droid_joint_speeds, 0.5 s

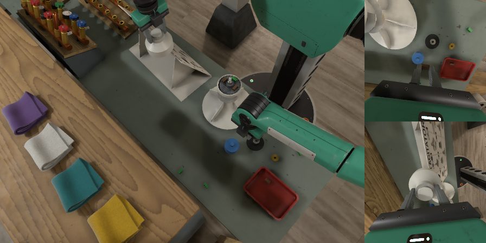R joints 112 68 -99 125 -76 94 -28, 446 -312 362, -1 1 -100, -100 8 1, 51. L joints 91 38 -105 123 -97 77 88, 445 120 186, -1 0 -100, -4 100 0, 21. Torso joints 660. Camera 757 266 1076, -19 -35 -92, -72 68 -11

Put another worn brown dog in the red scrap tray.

[0.00, 0.00, 0.00, 0.00, 0.00, 0.00, 0.00, 0.62, -0.15, 0.37, -0.20, -0.26, -0.18, -0.26, -0.57, 1.00, 0.001]
